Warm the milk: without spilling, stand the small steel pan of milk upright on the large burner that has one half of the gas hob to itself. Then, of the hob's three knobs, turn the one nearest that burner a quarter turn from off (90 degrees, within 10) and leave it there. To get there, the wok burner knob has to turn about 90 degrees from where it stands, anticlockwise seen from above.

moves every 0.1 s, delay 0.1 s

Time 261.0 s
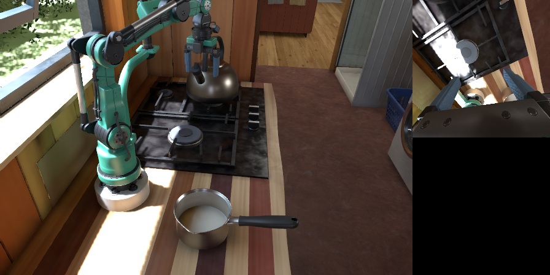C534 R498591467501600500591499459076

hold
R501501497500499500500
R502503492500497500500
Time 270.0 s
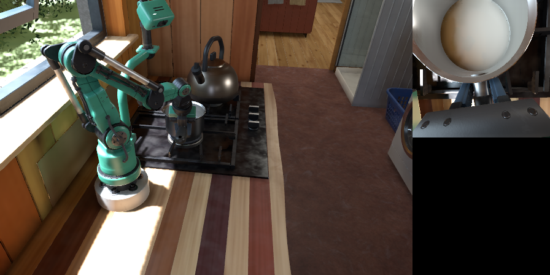C534 R484637458499596528600501499024

hold
R500499500
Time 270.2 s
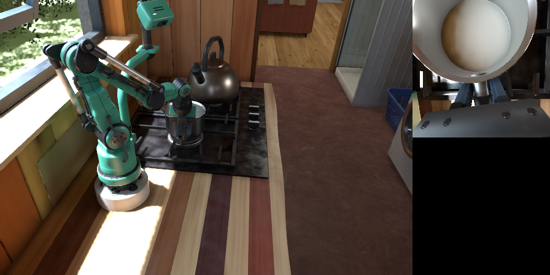C534 R484637458499596528600501499024

R500499500502500499500
R500501500
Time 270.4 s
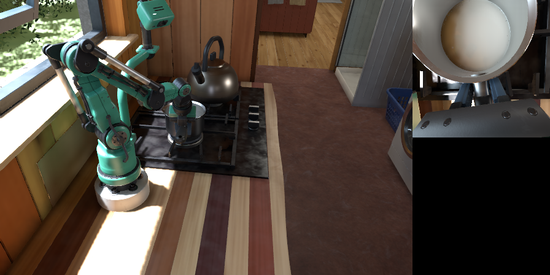C534 R484637458499596529600501499025

R500502501
R501503501501500501500
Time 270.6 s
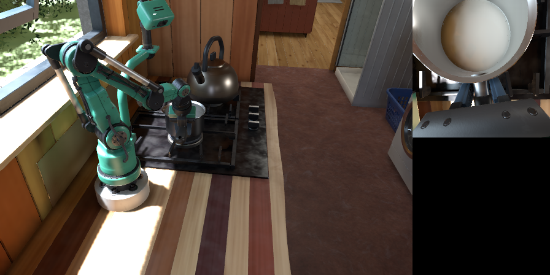C534 R484638458500596529600500499025

R501503500502500501500
R500503500
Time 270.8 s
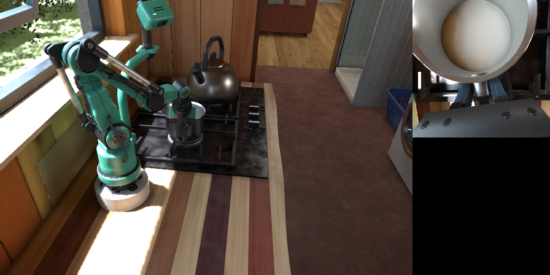C534 R484639458499596529600501500025

R500503501500500500521
hold
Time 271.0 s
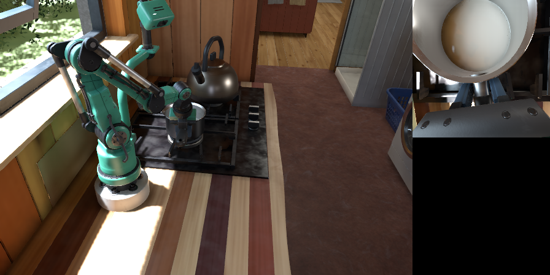C534 R484640458499595530600501499025

R500501500
hold
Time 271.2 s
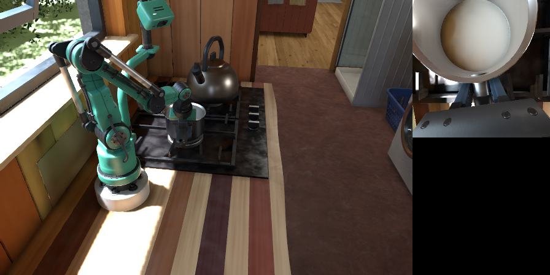C534 R484640458499596530600501500025

hold
hold
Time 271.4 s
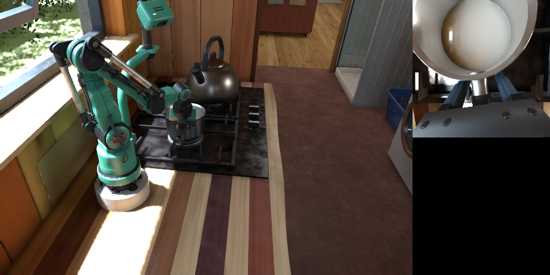C534 R484640458499595530600501500045

hold
hold
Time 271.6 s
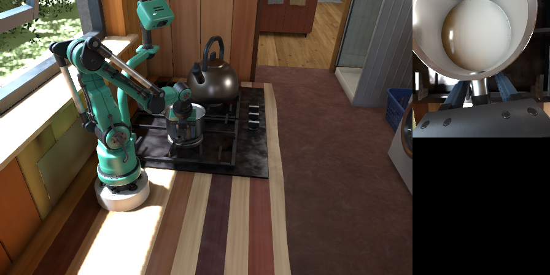C534 R484640458499595530600501500046

R500495499
R499491497
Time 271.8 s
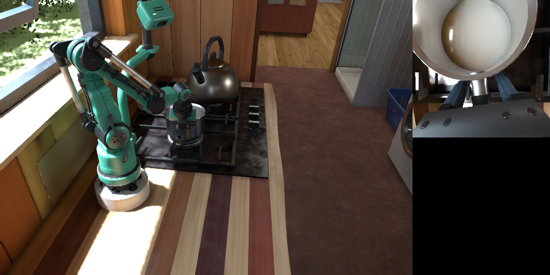C534 R484640458499595530600501500046

hold
R500498499
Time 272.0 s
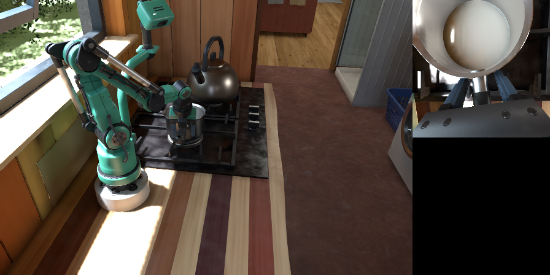C534 R484638458499595530600501500046

hold
hold
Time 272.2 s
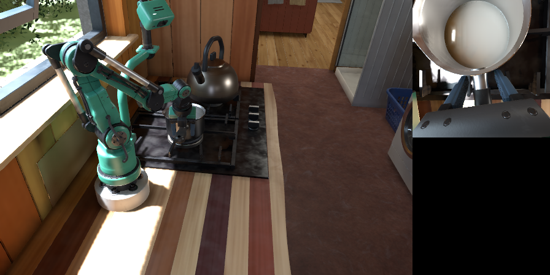C534 R484638458499595530600501500046

R500496499
R500489497
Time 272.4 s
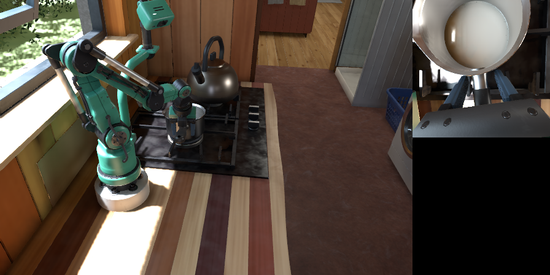C534 R484638457499595530600501500046

R501479494
R501470491
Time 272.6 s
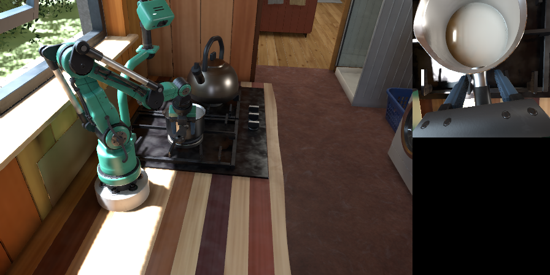C534 R484635457499595530600501500046

R505462491500498499500
R512458495500494497500
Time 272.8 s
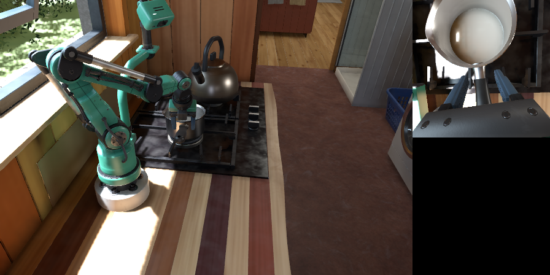C534 R484629455499595530600501500046

R524466506499487493500
R535478517499480490497
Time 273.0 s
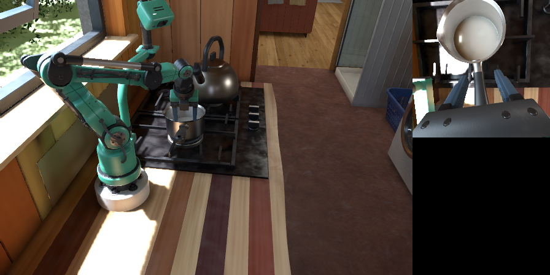C534 R486620454500595530600499504046

R540489524498476488500
R541498526497474486500
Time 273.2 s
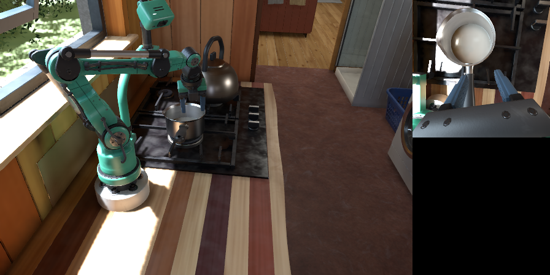C534 R494615457502596529598492518046

R539504527497473486500
R539508527496472486500
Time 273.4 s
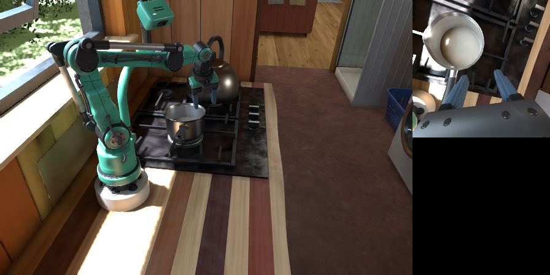C534 R502614463506596528592484536046

R538511527495472485494
R537513527495473485491
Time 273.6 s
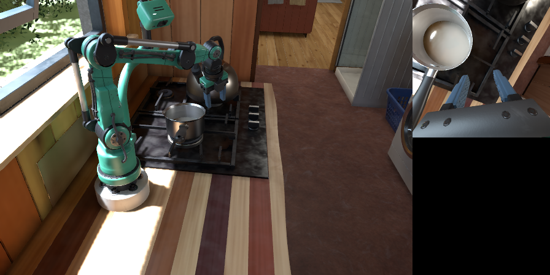C534 R511616469510596527580476555043

R537516527494473486500
R538520528493473487496
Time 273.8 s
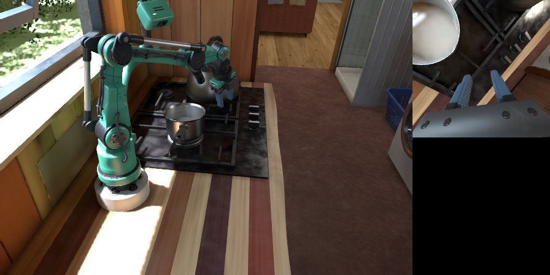C534 R518618474515595525564471571034

R536524527493475488500
R534527525493477488500
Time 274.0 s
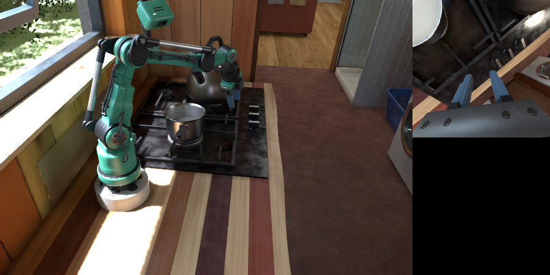C534 R527622480519595524546470583030

R530530522494481490500
R524530518496486493500
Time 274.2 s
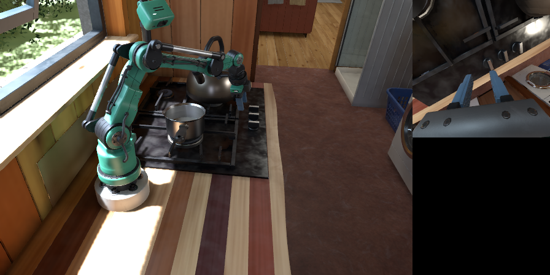C534 R534628486523595523528471591030

R518528514497492496500
R512525510499496498497
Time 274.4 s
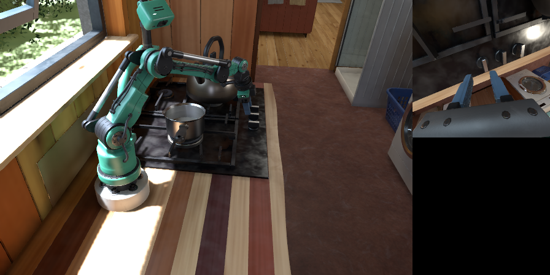C534 R539635490526594522516473595030

R508519506
R504513503
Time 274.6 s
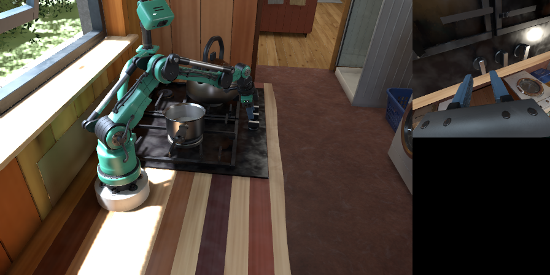C534 R542640492527594522513474596030

R502507502
hold
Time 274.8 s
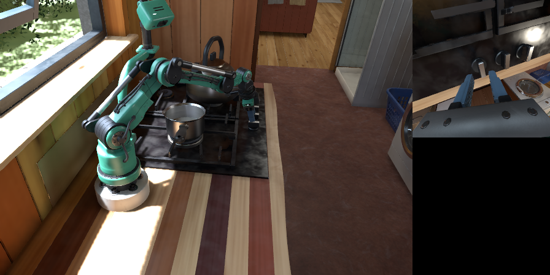C534 R543643493527594522512474596027

hold
hold
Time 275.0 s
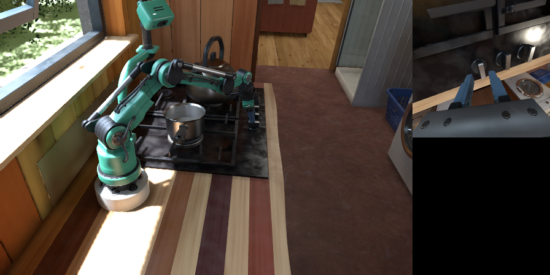C534 R543644493527594522512474596027

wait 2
R501503501
R502507502
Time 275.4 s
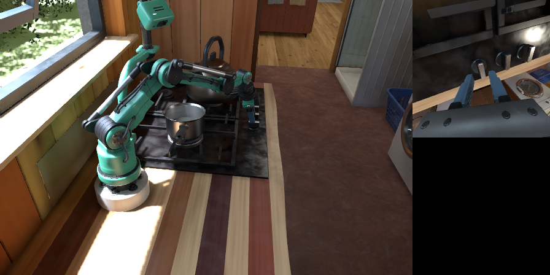C534 R543644493527594522513473596027

R503511503
R504514504
